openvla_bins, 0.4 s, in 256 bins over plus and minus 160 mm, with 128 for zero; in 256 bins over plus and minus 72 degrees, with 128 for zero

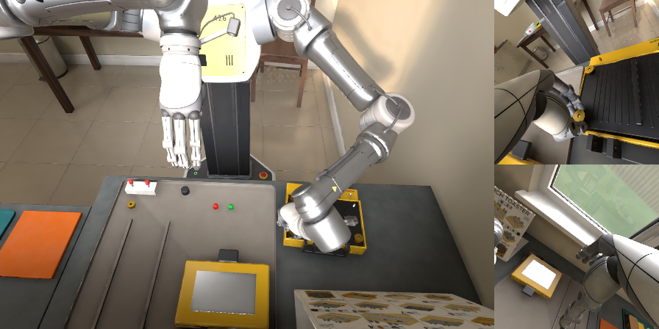R -95 -51 553, 0 64 77, -4 77 -64, 104, tips 9 -10 133, 25 112 135, 7 113 135, -11 113 131. L 132 187 844, -1 64 77, 47 68 -56, 18, tips 16 -32 135, 26 -67 136, 7 -66 135, -11 -45 64. Base. Camera 836, 0 -64 -77

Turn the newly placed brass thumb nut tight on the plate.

128 128 128 128 128 128 255 128 128 128 128 128 128 128 128 128 128 128 128 128 123 123 127 92 84 52 128 132 128 129 124 128 128 126 128 128 128 129 128 128 128
